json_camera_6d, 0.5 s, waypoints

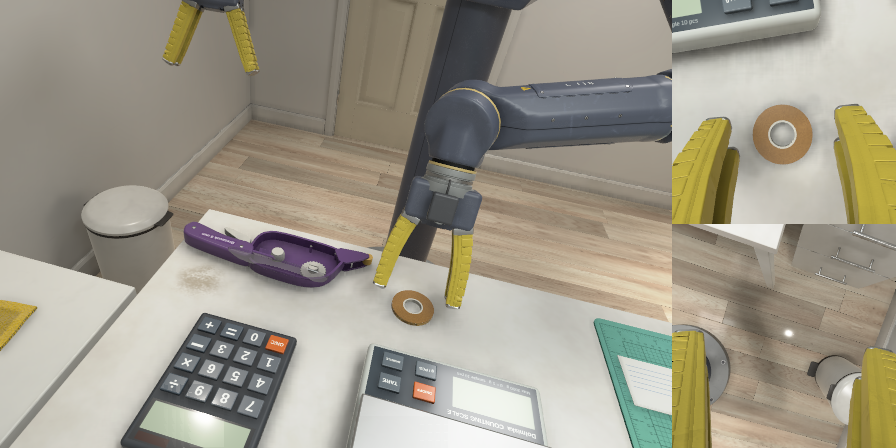R -220 -274 747, -12 94 32, -99 -11 -5, 110. L 113 93 590, -23 95 22, -95 -26 15, 79. Camera 468, 11 -78 -62
{"right": {"position": [-0.220, -0.274, 0.747], "rotation": [0.010, 0.321, -0.947, -0.992, -0.113, -0.049], "gripper": 0.110}, "left": {"position": [0.113, 0.093, 0.590], "rotation": [-0.202, 0.176, -0.963, -0.953, -0.263, 0.152], "gripper": 0.079}}

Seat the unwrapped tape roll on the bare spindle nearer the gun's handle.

{"right": {"position": [-0.220, -0.274, 0.747], "rotation": [0.010, 0.321, -0.947, -0.992, -0.113, -0.049], "gripper": 0.110}, "left": {"position": [0.109, 0.121, 0.596], "rotation": [-0.202, 0.176, -0.963, -0.953, -0.263, 0.152], "gripper": 0.078}}
